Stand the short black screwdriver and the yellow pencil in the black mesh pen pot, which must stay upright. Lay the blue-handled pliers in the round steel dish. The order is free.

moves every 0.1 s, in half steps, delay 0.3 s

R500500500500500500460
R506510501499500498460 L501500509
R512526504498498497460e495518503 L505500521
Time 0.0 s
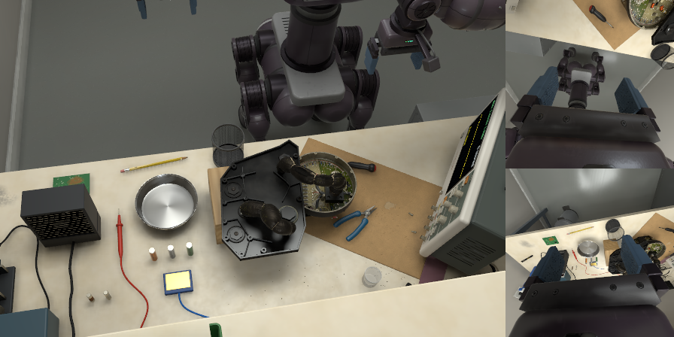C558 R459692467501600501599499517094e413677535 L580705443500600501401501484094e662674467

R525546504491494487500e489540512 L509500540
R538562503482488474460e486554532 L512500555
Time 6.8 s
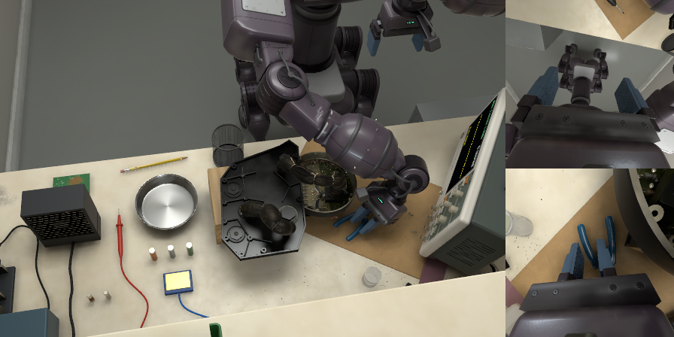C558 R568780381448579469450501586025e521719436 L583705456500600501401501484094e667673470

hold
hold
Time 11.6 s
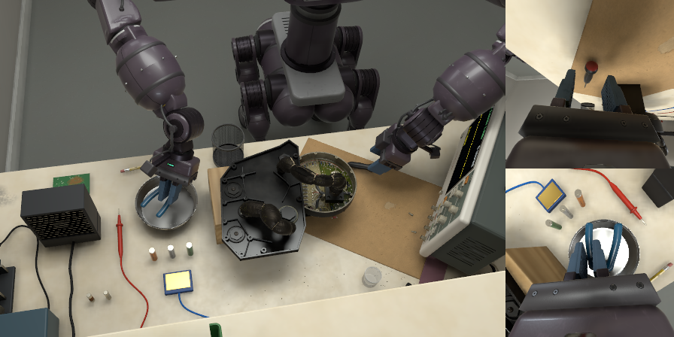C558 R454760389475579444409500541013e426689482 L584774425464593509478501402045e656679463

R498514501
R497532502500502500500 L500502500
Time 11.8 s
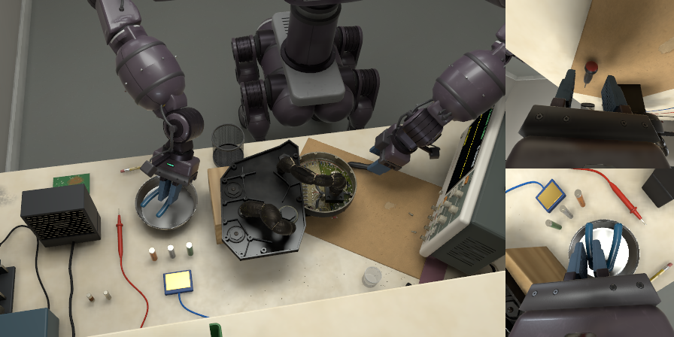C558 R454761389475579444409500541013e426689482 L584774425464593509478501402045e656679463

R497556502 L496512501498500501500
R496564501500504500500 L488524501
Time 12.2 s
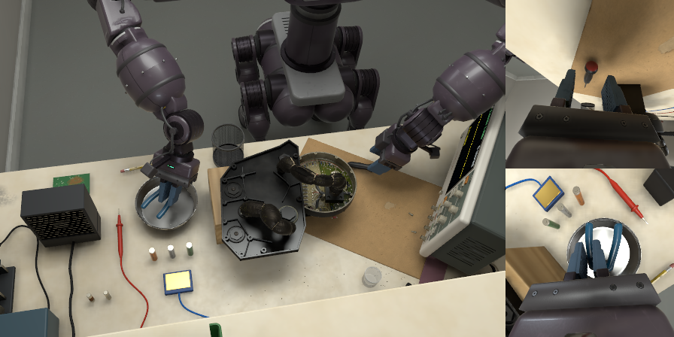C558 R453765389474579444409500541013e426691480 L584774425464593509478501402045e656680463

R501528502 L490524502
R500516500 L494514502
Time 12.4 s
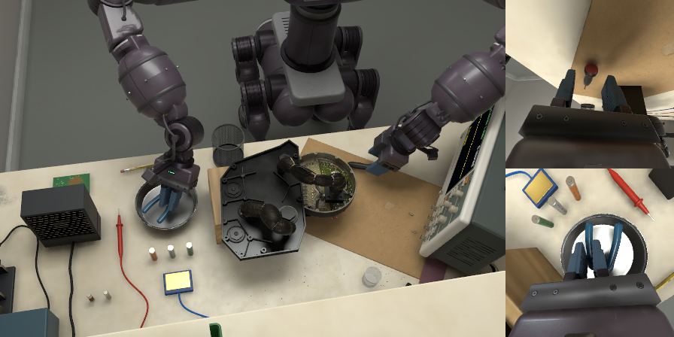C558 R453772389474579444410500543013e427694478 L583777425464593508478500402045e655682462

hold
L499504498
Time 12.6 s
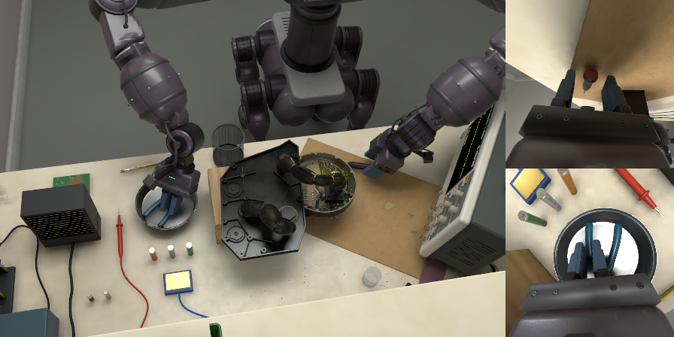C558 R453776389473578444410500543013e428695478 L581781426464593508478500402045e653684461

hold
R502516499502500499510 L500500497498498501460
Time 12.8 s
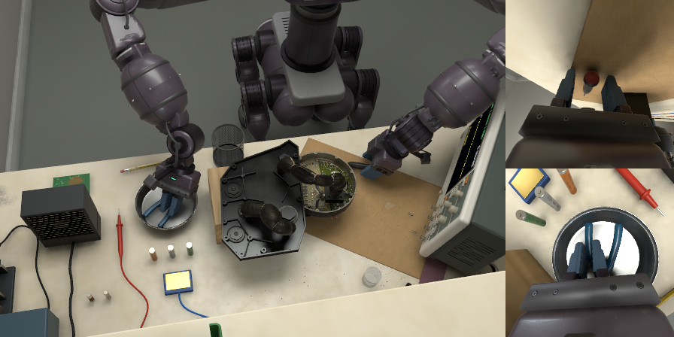C558 R453776389473578444410499543013e428695478 L581781426464593508478500402045e653685460

R502516499502500499509 L499498498498498501460
L499498498500500500460
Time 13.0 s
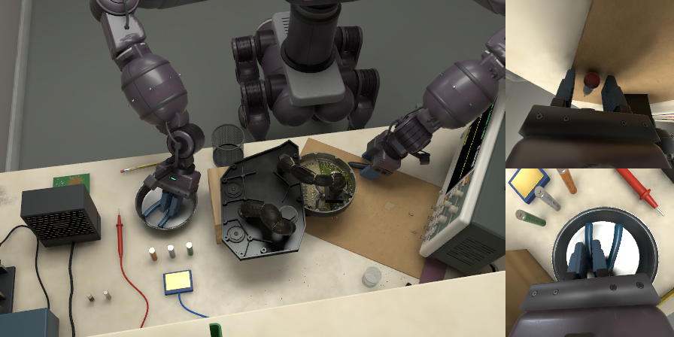C558 R453776389473578444410499543013e428695478 L581782426464593508478500402045e653685460

R500508497500500497500 L498498497500502500460
L498498497500500500472
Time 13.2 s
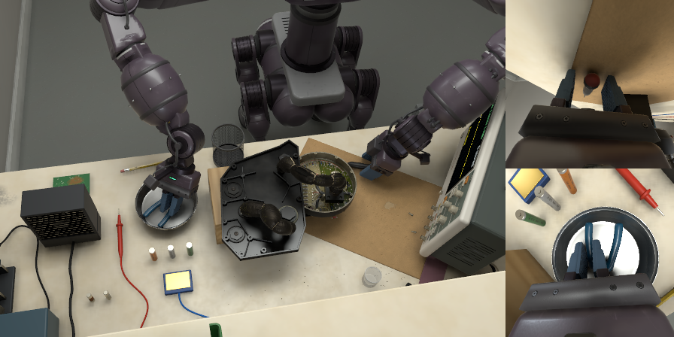C558 R453776389473579444410499543018e428696477 L581782426463593507479499402044e653685460

hold
hold
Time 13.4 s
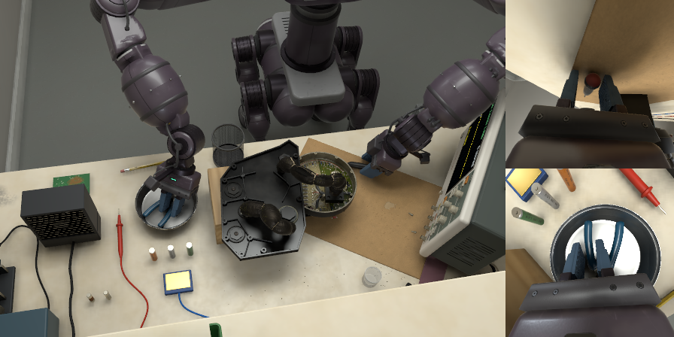C558 R453777389473579445410499543022e428696477 L581782426463593508478500402023e653685460

hold
hold
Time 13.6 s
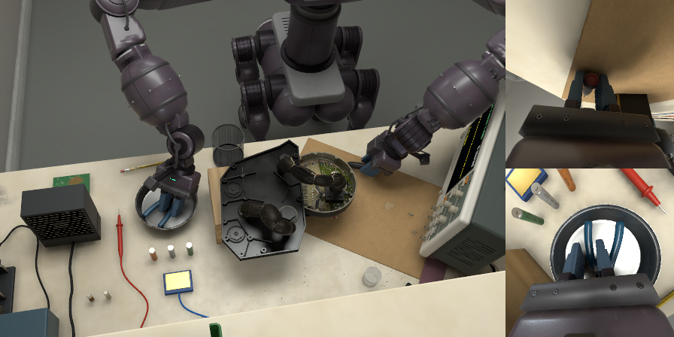C558 R453777389474579445410500543022e428696477 L581782426463593508479500402022e653684460

hold
R501494502 L503490498
R501478504502500499500 L506474498498500501500
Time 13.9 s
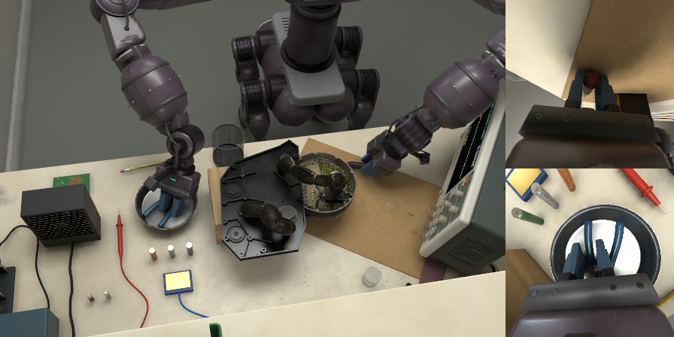C558 R453777389474579445410500543022e428696477 L581781426463593508479499402022e653684460

R498448514504506495500 L505444494496504501500e510460515
R491426526509512489500 L499418491490512500500e507446517
R478432532518520480500 L481406484482522498500e494440516
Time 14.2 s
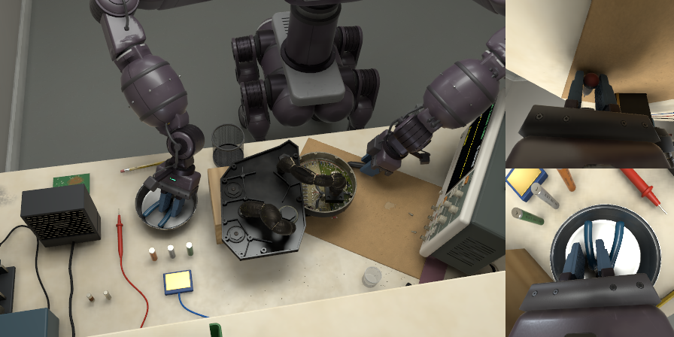C558 R453776390474579445410500543022e427695478 L581780425463593508479500402022e654683461

R468452535525528473513 L467414481475532496500
R461466535527530469500 L458422475469538495500
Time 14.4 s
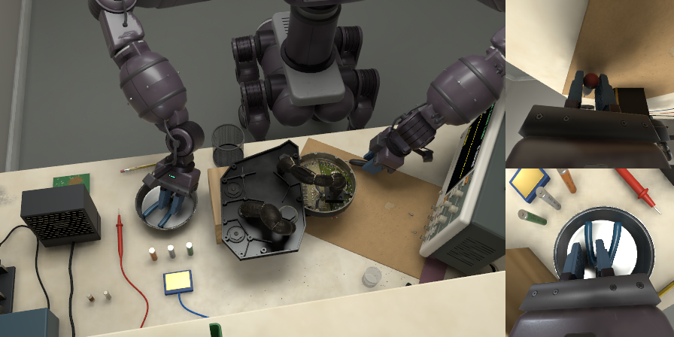C558 R452767392475582448411502546022e426691482 L581771424463593505475496403022e655677463

R455474541529532468500 L455430478466540497500
R452482543529532468500 L454438479466542497500
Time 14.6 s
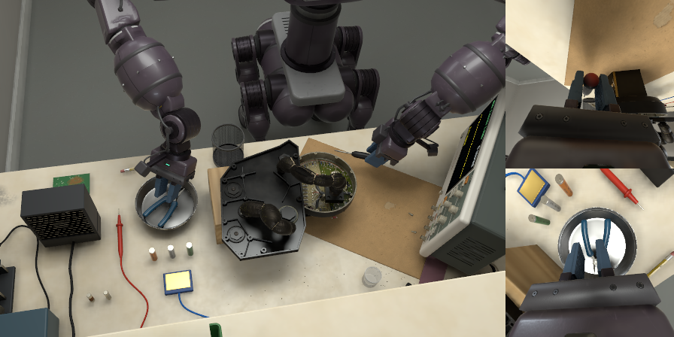C558 R450763395477586455415505552022e424688486 L579764423464593502468490406022e653671464

R451490542529532468500 L449446479466542497500
R449498543527530469500 L445450480466540497500
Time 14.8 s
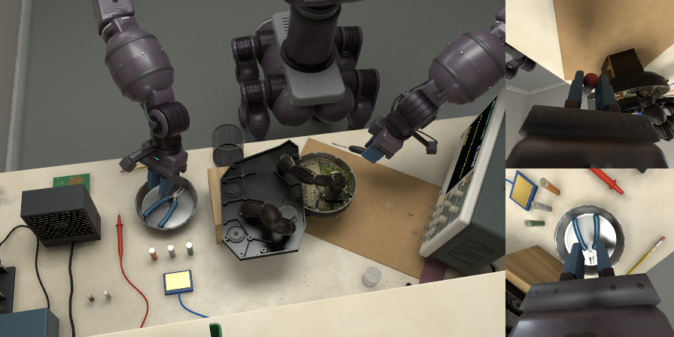C558 R445759400485594468424510565035e423685490 L574754420466594495451478416022e651667465

R452502543527530469500 L443450481466540497500e465474502
R453510545527532469500 L441452482466540497500
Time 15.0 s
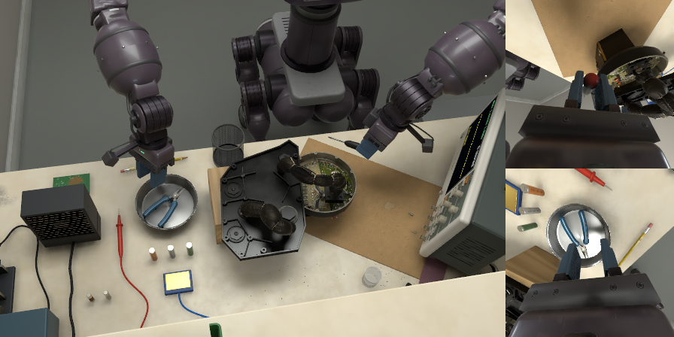C558 R440758405494598479434512574035e422684492 L568748418466593489439469427022e648665465

R457520543529532468500 L437456483466542497500
R461532542529532468500 L434460483466542497500
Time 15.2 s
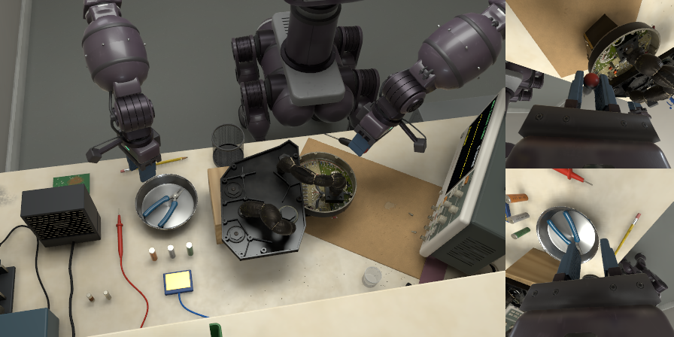C558 R436758408501599486441512580035e421684495 L564744416465592484431463438022e645662465

R470542541527530469500 L434460483465540495500
R480556538523526474500 L433460484466540497500
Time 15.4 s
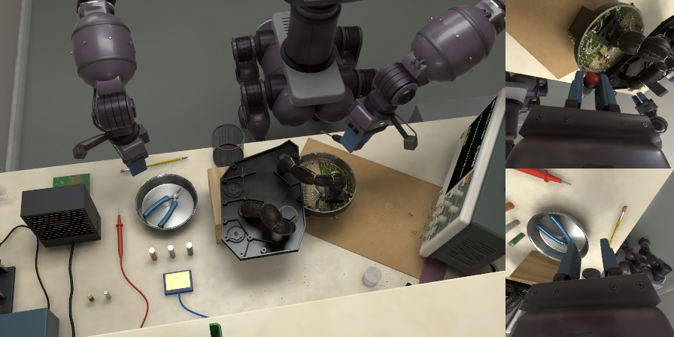C558 R430759414515599497454510588035e421684496 L556738414463590476420456458022e641660465

R491566533518520480500 L431462485466540497500e459494497
R503558522509510489500 L430470488466540497500
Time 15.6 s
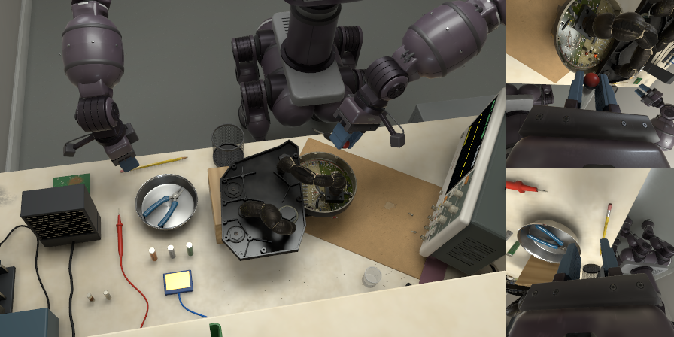C558 R428762417523597502463507593035e421685495 L551735413461588473416454472022e637660465

R509538509 L427470490465540495500
R508516504500500500500 L427470493466540497500
